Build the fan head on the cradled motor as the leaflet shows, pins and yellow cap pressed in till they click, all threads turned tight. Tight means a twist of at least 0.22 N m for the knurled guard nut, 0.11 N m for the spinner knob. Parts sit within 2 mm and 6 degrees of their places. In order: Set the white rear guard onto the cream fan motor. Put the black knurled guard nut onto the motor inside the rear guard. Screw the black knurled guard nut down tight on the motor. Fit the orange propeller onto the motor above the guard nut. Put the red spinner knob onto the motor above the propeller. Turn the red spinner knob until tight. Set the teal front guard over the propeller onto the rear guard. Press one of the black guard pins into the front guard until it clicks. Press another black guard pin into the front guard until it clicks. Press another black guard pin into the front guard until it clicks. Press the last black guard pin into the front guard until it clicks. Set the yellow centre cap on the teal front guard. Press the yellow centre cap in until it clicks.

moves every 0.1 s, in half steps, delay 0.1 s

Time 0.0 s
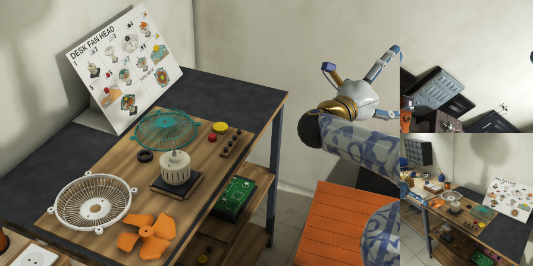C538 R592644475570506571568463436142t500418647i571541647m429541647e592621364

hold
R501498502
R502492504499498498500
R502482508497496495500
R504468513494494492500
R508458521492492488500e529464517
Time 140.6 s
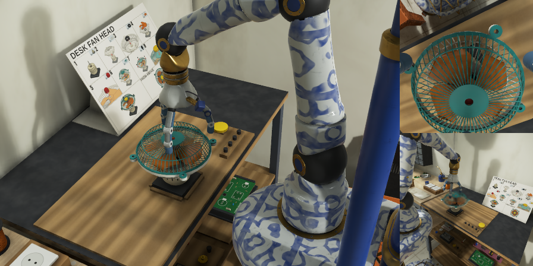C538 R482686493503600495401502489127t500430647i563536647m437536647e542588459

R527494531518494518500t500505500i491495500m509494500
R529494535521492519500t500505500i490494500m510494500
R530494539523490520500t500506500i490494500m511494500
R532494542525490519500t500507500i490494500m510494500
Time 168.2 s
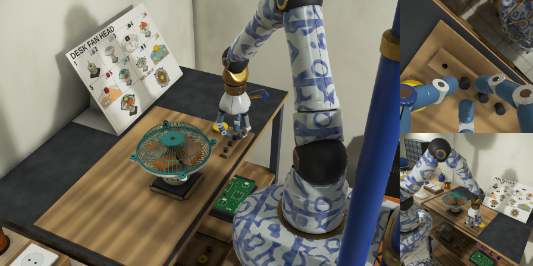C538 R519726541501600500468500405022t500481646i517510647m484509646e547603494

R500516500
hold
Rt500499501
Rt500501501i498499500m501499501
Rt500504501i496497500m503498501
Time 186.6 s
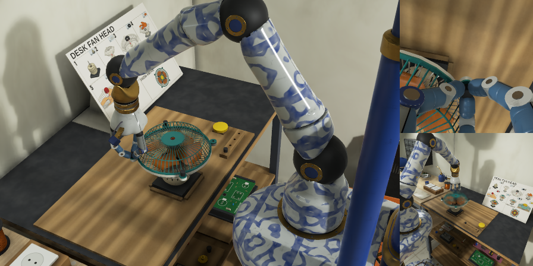C538 R448701494497600505431495572006t500489644i510505645m491506645e515599465

hold
R500502500
hold
hold
R500500500
R500498500
hold
R500498500
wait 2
Rt500515491i480488486m520488486
Rt500502499i498499499m502499499
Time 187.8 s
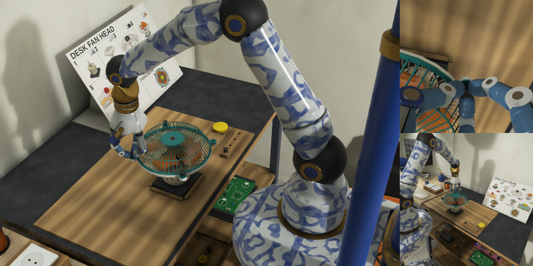C538 R448701494497600505431494572007t500489645i511505645m491506645e515599465

Rt500499500i501500500m499500500
Rt500499500i501501500m499501500
Rt500499499i501501499m499501499
hold
Rt500499499
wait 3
R499476498t500499500i501501500m499501500
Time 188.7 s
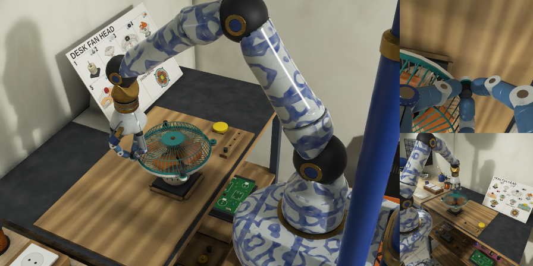C538 R448701494497600505431494572013t500485644i513507645m489508645e515599465

R500454500501500502500
R517438507504498509500t500499501i502501501m497501501
R537434520509498518500t500498502i502501501m497501501
R566440534515496526500t500497502i502502501m496501501
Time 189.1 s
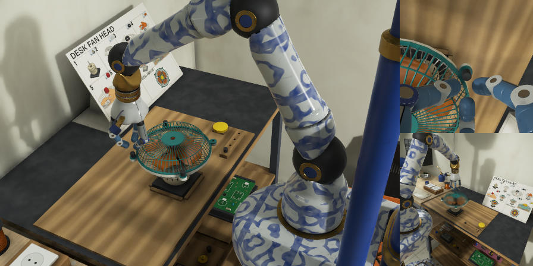C538 R450691495492599507431489571016t500484645i514508645m487508645e520596463

R587454544520492532500i502501501m497501501
R596464549527490531500t500498501i502501501
R597468552531492527500
R597472552531492518500
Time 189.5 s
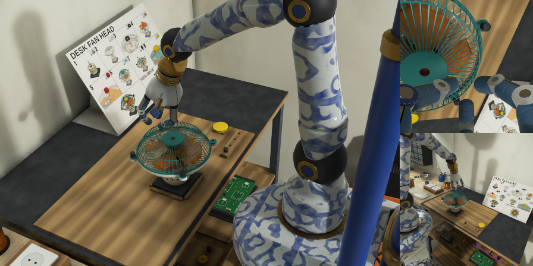C538 R467682504470593523432462563021t500481646i516509647m484509646e542587451

R597478552529492508500
R598486554522492496500
R594498554513494482500
R587524553499494471500
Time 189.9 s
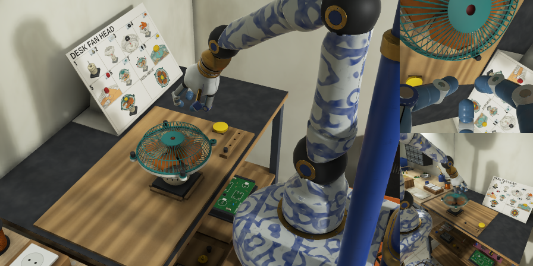C538 R488678515464586537430449551022t500481647i517509647m484509646e558585440

R576552549485492465500
R557580539475490463500
R541598529469490464500
R529606522467492469500
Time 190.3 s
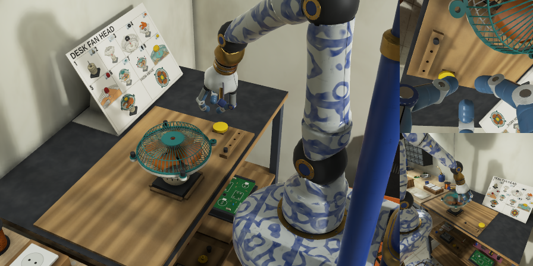C538 R503690523483596524418473550022t500481647i517509647m484509646e551586449

R525608519468492476500
R522600513476494483500
R519588511483496488500
R513570507
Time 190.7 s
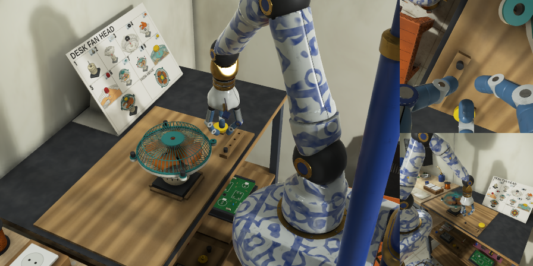C538 R509713526498600502412497548022t500481647i517509647m484509646e535592470

R507550505496500497500
R504526500
hold
hold
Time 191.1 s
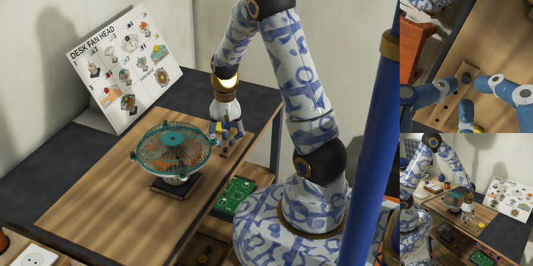C538 R511722527500600499412501548022t500481647i517509647m484509646e530598479

hold
hold
R498516501
R498532501
R498536501
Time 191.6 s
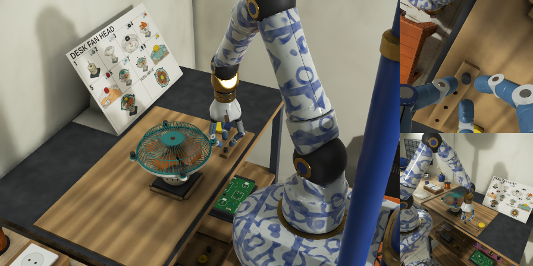C538 R510723527500600499412501548022t500481647i517509647m484509646e530598480

R500528500
R500516500
R500506500
hold
